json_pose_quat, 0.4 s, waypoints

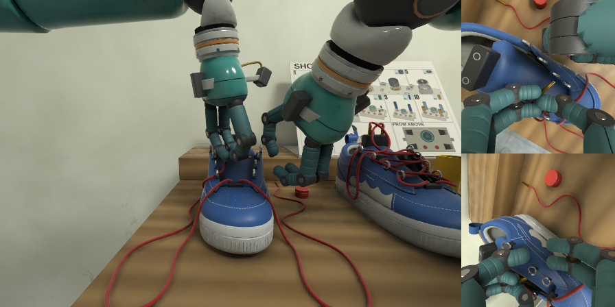R 501 -73 87, 62 25 -74, -63 -39 -67, 18, tips 0 -18 130, 12 17 131, -12 17 131. L 499 -5 94, 15 -14 -98, -90 -44 -8, 0, tips 0 7 129, 12 -5 131, -12 -3 130. Base. Head 0 10. Camera 188 0 158, 98 0 -17, 0 -100 0
{"right": {"position": [0.501, -0.073, 0.087], "rotation": [0.285, -0.805, 0.472, -0.220], "gripper": 0.018, "thumb": [0.000, -0.018, 0.130], "index": [0.012, 0.017, 0.131], "middle": [-0.012, 0.017, 0.131]}, "left": {"position": [0.499, -0.005, 0.094], "rotation": [0.018, 0.841, -0.531, 0.101], "gripper": 0.000, "thumb": [0.000, 0.007, 0.129], "index": [0.012, -0.005, 0.131], "middle": [-0.012, -0.003, 0.130]}, "base": [0.000, 0.000, 0.000], "head": [0.000, 0.174]}

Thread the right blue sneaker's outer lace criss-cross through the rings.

{"right": {"rotation": [0.285, -0.803, 0.474, -0.223], "gripper": 0.019}, "left": {"position": [0.499, -0.004, 0.093], "rotation": [0.019, 0.841, -0.531, 0.100], "thumb": [0.000, 0.005, 0.128], "index": [0.012, -0.003, 0.130], "middle": [-0.012, -0.001, 0.129]}, "head": [0.002, 0.175]}
